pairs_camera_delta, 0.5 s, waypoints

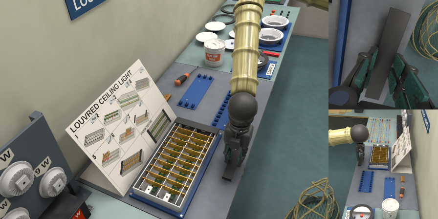R 247 165 956, 7 75 66, 89 25 -39, 31. Camera 812, -8 -75 -66

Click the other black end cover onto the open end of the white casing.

position x=-33 y=-33 z=-46 rotation rx=-1.0 ry=-8.1 rz=-6.8 grip=-31
